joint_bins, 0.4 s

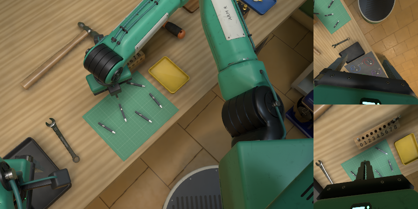R joints 123 79 -117 130 90 -97 116, 419 -407 98, 2 -17 -98, -92 -38 5, 5. L joints 122 6 -94 78 -59 97 -108, 541 -73 311, 0 0 -100, 0 100 0, 110. Torso joints 547. Camera 313 -14 930, -2 -37 -93, -100 5 1

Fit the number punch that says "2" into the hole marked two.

130 122 127 142 85 99 146 0 128 128 128 128 128 128 128 255 128
